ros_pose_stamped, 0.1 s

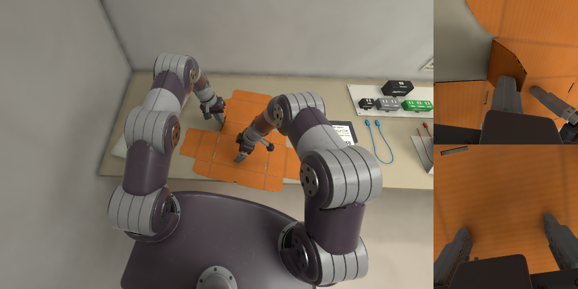R 432 4 18, 0 26 -97, 100 -1 0, 94. L 540 112 68, -2 -41 -91, 0 -91 41, 0. Base. Camera 5 15 825, 47 10 -88, 22 -98 0
right_pose: {position: {x: 0.4323, y: 0.0040, z: 0.0179}, orientation: {x: -0.704, y: -0.698, z: -0.093, w: 0.092}}
right_gripper: {position: 0.0936}
left_pose: {position: {x: 0.5403, y: 0.1119, z: 0.0682}, orientation: {x: 0.978, y: -0.002, z: -0.007, w: 0.208}}
left_gripper: {position: 0.0000}
base: {forward: 0.0000, left: 0.0000, turn_left: 0.000}

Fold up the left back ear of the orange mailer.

right_pose: {position: {x: 0.4317, y: 0.0044, z: 0.0111}, orientation: {x: -0.703, y: -0.699, z: -0.095, w: 0.092}}
right_gripper: {position: 0.0940}
left_pose: {position: {x: 0.5395, y: 0.0859, z: 0.0457}, orientation: {x: 0.989, y: -0.002, z: -0.003, w: 0.150}}
left_gripper: {position: 0.0004}
